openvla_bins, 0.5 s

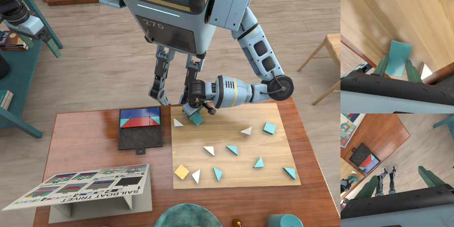R -438 -224 698, 3 45 89, -91 -35 21, 110. L 114 7 990, 4 46 89, -78 57 -26, 47. Camera 918, -2 -45 -89

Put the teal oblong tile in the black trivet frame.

128 128 128 128 128 128 255 84 132 86 129 140 152 95
